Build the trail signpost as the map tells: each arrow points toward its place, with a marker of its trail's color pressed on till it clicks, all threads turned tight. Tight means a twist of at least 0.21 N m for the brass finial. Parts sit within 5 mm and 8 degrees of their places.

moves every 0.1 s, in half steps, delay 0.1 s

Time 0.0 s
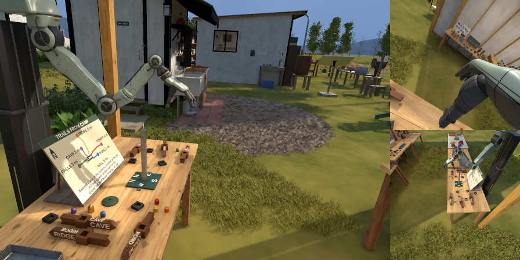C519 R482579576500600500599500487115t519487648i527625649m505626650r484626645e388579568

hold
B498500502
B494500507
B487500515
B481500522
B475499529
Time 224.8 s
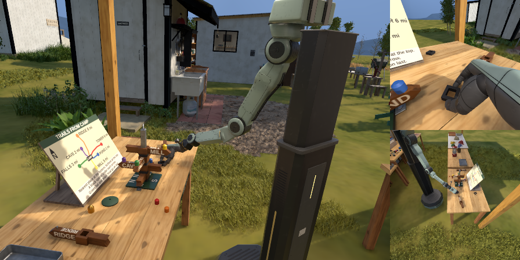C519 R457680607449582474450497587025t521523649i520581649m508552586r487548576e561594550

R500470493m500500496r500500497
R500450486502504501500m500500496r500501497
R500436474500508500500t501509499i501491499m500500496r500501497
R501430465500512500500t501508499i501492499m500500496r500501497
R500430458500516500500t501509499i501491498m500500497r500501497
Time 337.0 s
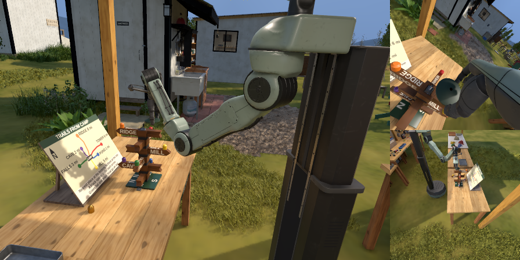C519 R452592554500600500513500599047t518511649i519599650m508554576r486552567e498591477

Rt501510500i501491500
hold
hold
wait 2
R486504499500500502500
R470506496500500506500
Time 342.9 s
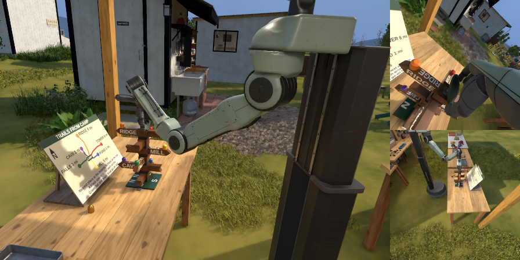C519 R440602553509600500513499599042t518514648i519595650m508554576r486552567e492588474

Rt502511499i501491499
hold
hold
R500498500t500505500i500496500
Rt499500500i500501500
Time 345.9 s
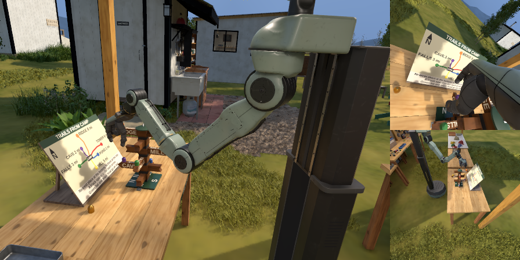C519 R412613517500600504414498551035t519522649i519599650m508552590r487549580e499602461

R469572450498464502500t500502500i500495500
R471572452498464502500t500503500i500495500
R470572454498464502500t500501500
R470572454498466502500t501505499i501492499m500500497r500500498
R472574456498466502500t500501500i500498500m500501500r501500500
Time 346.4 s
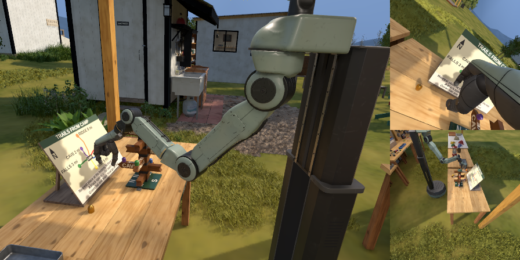C519 R403633503498600503402498518026t519525649i520589650m508552590r486549580e501606456

R472574458498464502500t500503499i500496499m500501500
R472572460498464502500t500499500i499501500m500500502r500500501
R474566465498468502500
R478556469498472502500
R483546475498478502500
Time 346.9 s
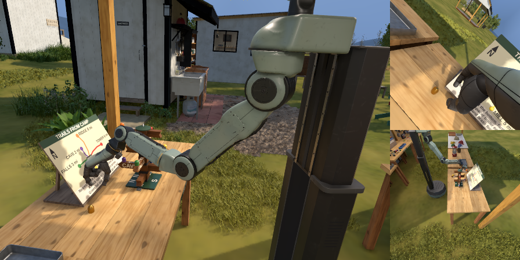C519 R395653491497600500401497485023t519527648i520585650m508552590r487548580e499605456

R487538479498482500500
R491526485500488500500
R494516492500492502500
hold
R500500500
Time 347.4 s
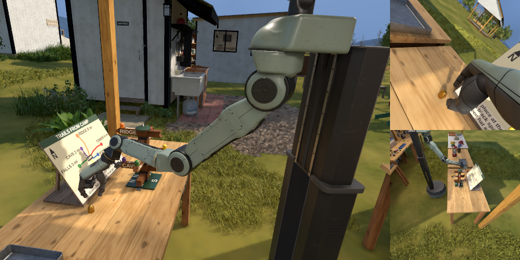C519 R392663486497600499405497470023t519527648i520586650m508552590r486548580e494601457

hold
hold
hold
R496516496
R492532492
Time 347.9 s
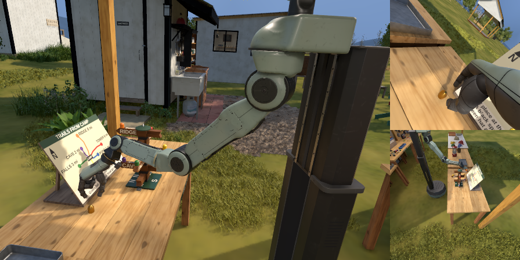C519 R391663486496600499405496469023t519527648i520586650m508552590r486548580e494601457

R491544489500498498500
R491550487t500501500i500499500
R495546490t500504500i500496500
R496538496
R500528500i501496500
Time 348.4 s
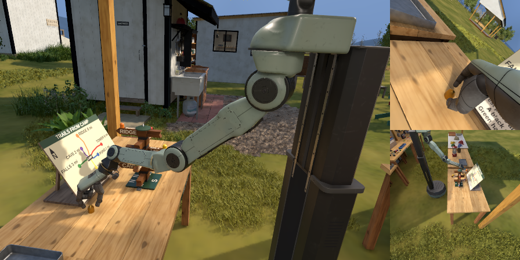C519 R389675483498600498405497468020t520529648i520584650m508552590r486548580e490597457

R500518500t500503500i501495500
R500510500
Rt500503500i500496500
Rt500503500i500496500
Ri500496500
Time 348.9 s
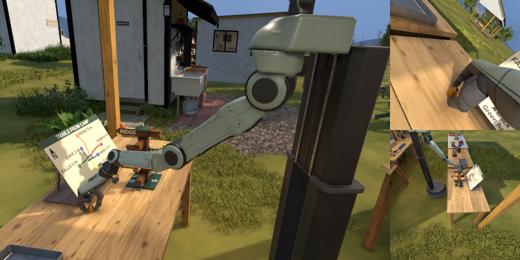C519 R389679483497600499405497469013t520533648i521578650m508552590r486548580e489595458

Rt500499500i500499500
Rt500503500i500496499m500500499r500500499
Rt500507499i501493498m500500496r500500496
Rt500510498i501491497
R500498500m500500496r500500496
R502484502500502500500t501510498i501490498m500500496r500500497
R506466506500504500500m500500496r500500497
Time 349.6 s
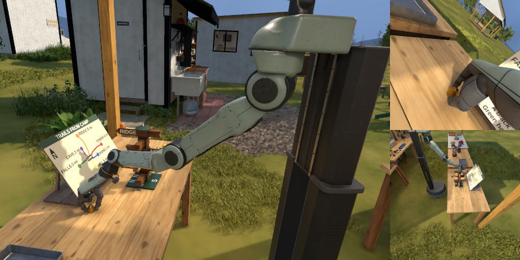C519 R389679483497600499405497469011t519534648i521576649m508552586r486549576e489596458

R511448517500510500500m500500496r500501497
R517436527500516500500m500500496r500501497
R524428539500524500500
R531424550500530500500t502510497m500500496r500501497
R535424556500534500500
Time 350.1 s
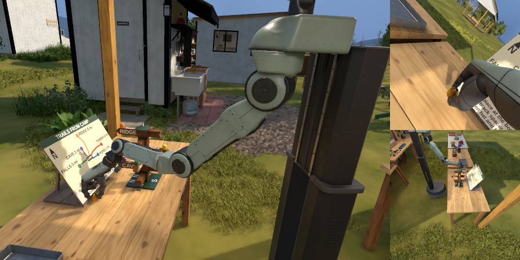C519 R392666488497600499402497478011t519534649i521576650m508553580r486550571e497603456

R537426556500534498500
R537424556500534498500t502510498m500501498r500501498
R537422554500534500500
R537422552500534500500
R537422552500534498500
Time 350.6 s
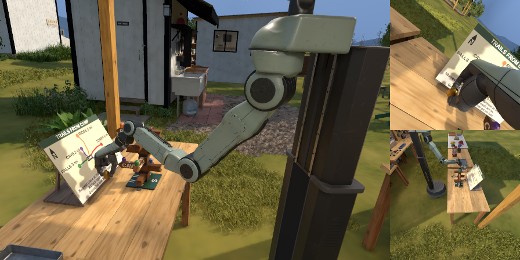C519 R402645503496600500401496511011t519534648i521576650m508553576r486551568e504608457

R535420550500532498500
R535418550500532498500
R535418550500532498500
R537418550500530498500
R537418550500530498500
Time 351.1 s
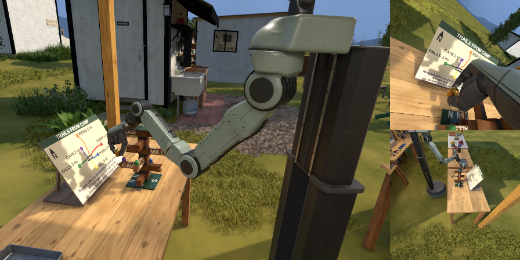C519 R414621519496600501411496545012t519534648i521576650m508554575r486551567e504605461

R537418550500532498500
R539420552500532498500
R541424554502532498500
R543430560502532498500
R545438565500530498500
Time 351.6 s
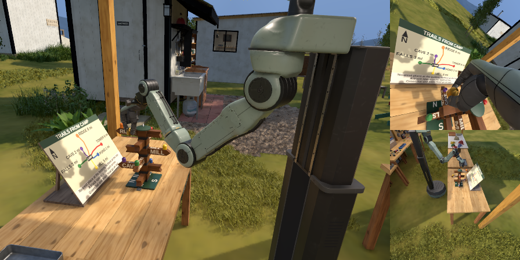C519 R425599533497600502428497570012t519534648i521576650m508554575r486551567e501598470

R545452565500528500500
R541468560500524500500
R533482550502520498500
R528492542502516498500
R520500529500510500500
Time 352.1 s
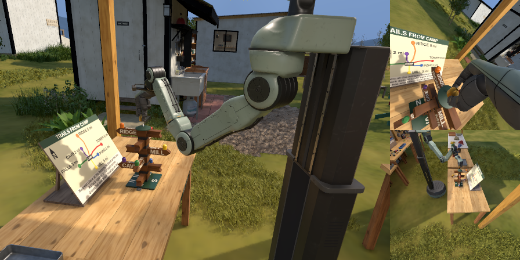C519 R437588550498600503448497586012t519534648i521576650m508554575r486551567e500591479

R513502519
R505500510502502498500
hold
hold
hold
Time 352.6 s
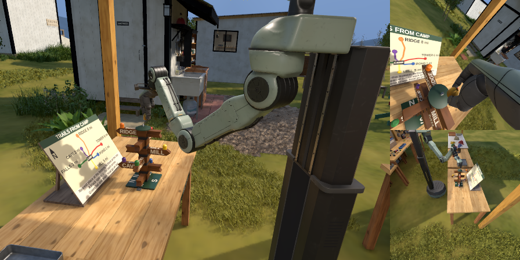C519 R440588555499600503453497588012t519534648i521576650m508554575r486551567e501590481

hold
Rt503510497
hold
hold
R494506494502500504500
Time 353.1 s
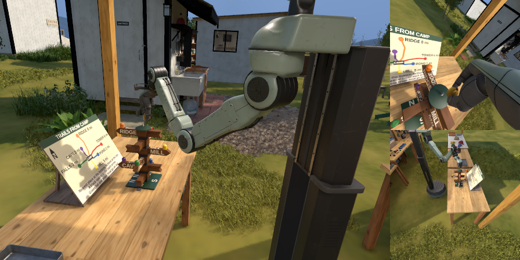C519 R440588555499600503453497588011t520534648i521576650m508554575r486551567e501590481

R487512489
R487514489502500504500
R488514491504500504500
R494514494
R498514498
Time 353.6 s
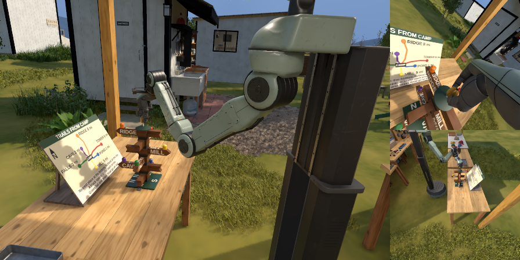C519 R437592553496600506453493588012t521534648i521576650m508554575r486551567e502593478

R500514500
R500512500
R500510500
R500514500t500509498
hold
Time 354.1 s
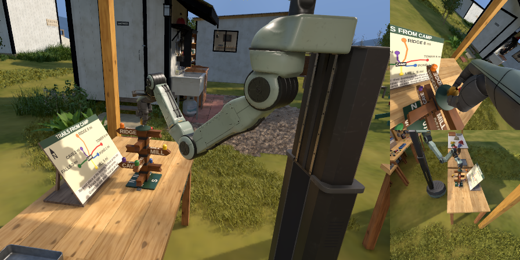C519 R437594553495600506453492588011t521535648i521576650m508554575r486551567e502595477

hold
hold
hold
hold
hold
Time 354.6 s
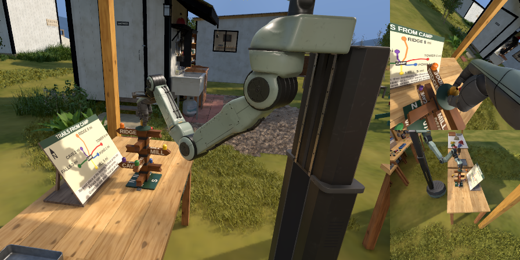C519 R437596553496600506453493588010t520535648i521576650m508554575r486551567e503595476

R500500498t501504499i501495498
R500502498t500501500i500501500
Rt500499500
Rt500499500
R500498500t500498500i500499500
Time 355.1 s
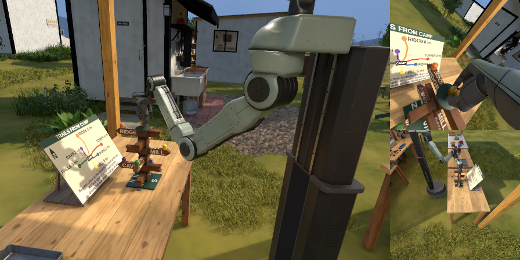C519 R437596553496600506453493588012t520535648i520579651m508554575r486551567e503595476

R504498498498500500500t500498500i500500499
R521502487494500496500t500495500i499504499m500500501r500500501
R537506476490500491500t500495500i499506499m500500502r500498506
R540504468490500493500t500496501i500502499m500498509r500499506
R530502466t500499501i501495499m500499510r500499506
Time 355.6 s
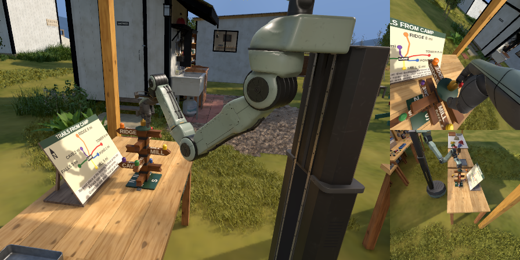C519 R442597550499600501453498588024t519530648i519592651m508554577r486550571e504596476

R510500464i501490499m500499509r500499506
R492500464i501489499m500501506r500499506
R472500470i502488499m500500503
R453504480i502489499m500500502
R444508497t500499500i500496500
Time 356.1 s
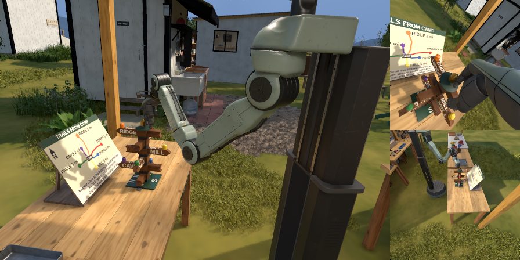C519 R444595543498600500455499589017t519529649i521577649m508552589r486549579e505599474

R451512517i499505501
R472508535i499508502
R492502538i499508501
R510498531i499506501
R525496519i498506501
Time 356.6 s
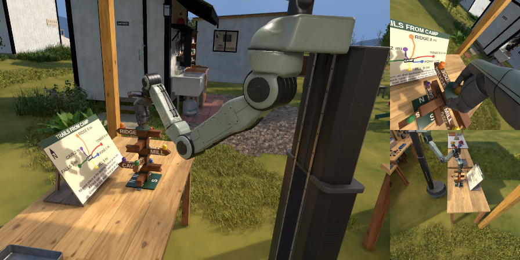C519 R435597548500600499452501588019t519528649i521580649m508552589r486549579e500594476

R536498508i498503500
R542502496
R541500482i500494499
R528498467i500490499
R508498462i501489499
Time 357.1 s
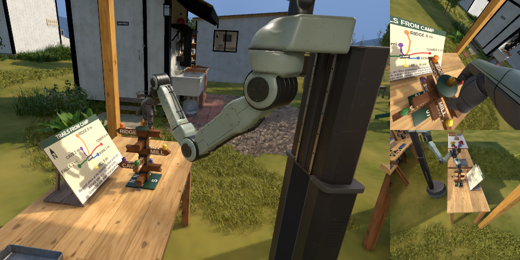C519 R444597549499600500453500588025t519528649i519592650m508552589r486549579e505597476

R490500465i501488499
R471502472i501490499
R457506486i500495499
R452508503i499501500
R459508522i498506501
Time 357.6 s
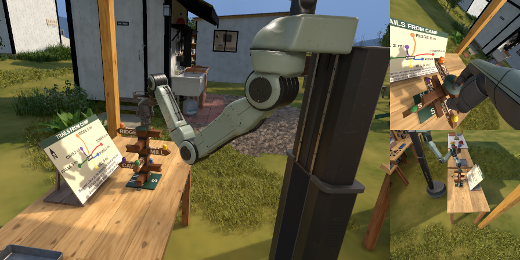C519 R440596542499600500453499588016t519528649i521573648m508552589r486549579e503598473

R476506535i498509502
R492502536i498510502
R508498529i498508501
R525498521i498508501
R537500510i498505500
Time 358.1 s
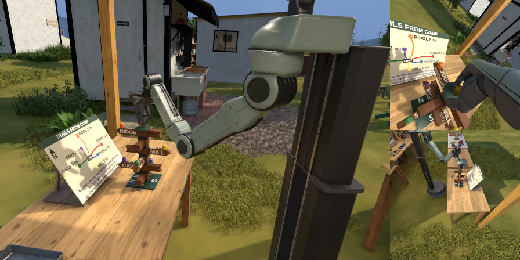C519 R436597549500600499452500588022t519528649i520586650m508552589r486549579e500593476

R542500496i499499500
R537500480i500495499
R528500467i500491499
R510500464i501489499
R492500466i501488499
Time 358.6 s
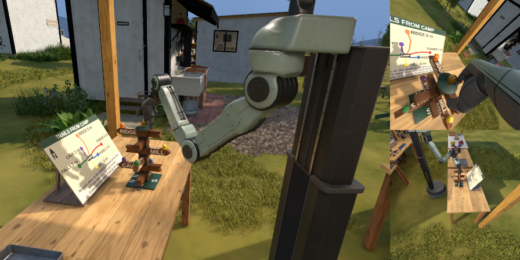C519 R446597547499600500454500589025t519528649i519592651m508552589r486549579e506598475

R471500472i501488498
R455504484
R452506503
R459506522i498505501
R476504535i498508502
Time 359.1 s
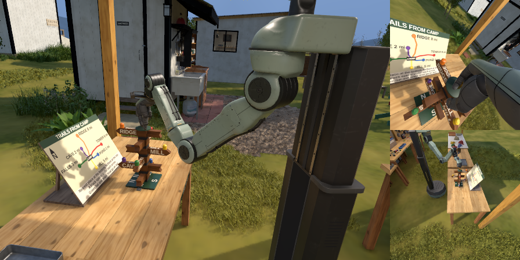C519 R437596543499600500453500588016t519528649i521574648m508552589r486549579e502597473

R492502536i498509502
R510500531i498509502
R525500523i498508501
R537500512i498505500
R542500494i499500500
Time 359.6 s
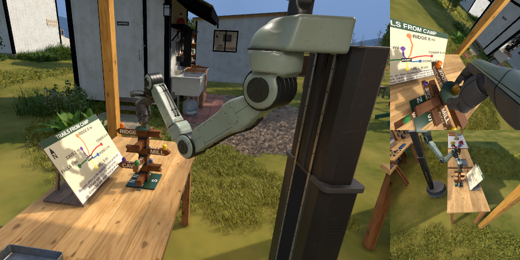C519 R438597550500600499452500588023t519528649i519589651m508552589r486549579e501593477

R537500478i499495500
R528500467i500492499
R510500464i501488499
R492500468i501488498
R471500474i501489499
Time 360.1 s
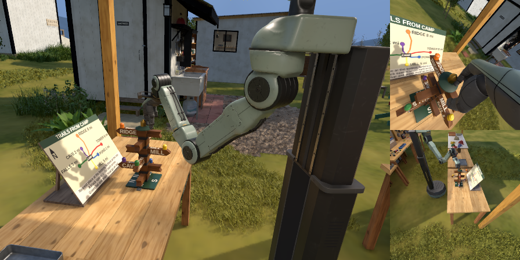C519 R446597545499600500454500589023t519528649i519587650m508552589r486549579e506599475

R457502486i500494499
R456506504i499500500
R465506522i498505501
R480504533i498508501
R494502534i497511502
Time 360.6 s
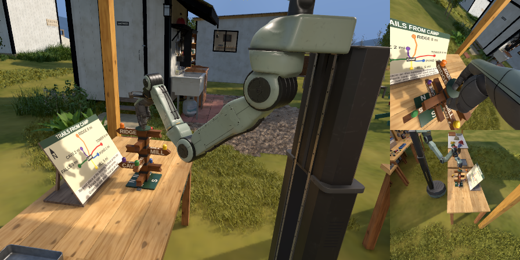C519 R436597544500600500452500588016t519528649i521574648m508552589r486549579e501596474

R503500522i498510502
R507498512i497512502
R509500511i497512501
Ri498507500
hold
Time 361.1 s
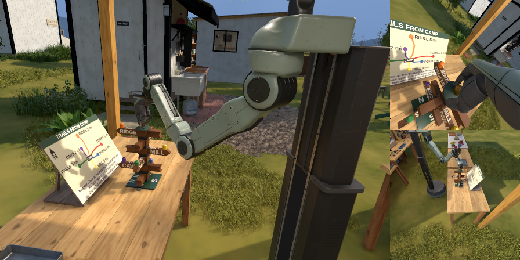C519 R436597548500600499452500588023t519528649i519589650m508552589r486549579e501594476

R508498506i499499500
R513498513i499497500
R528498507i499495500
R540500498i500494499
R539500484i500492499
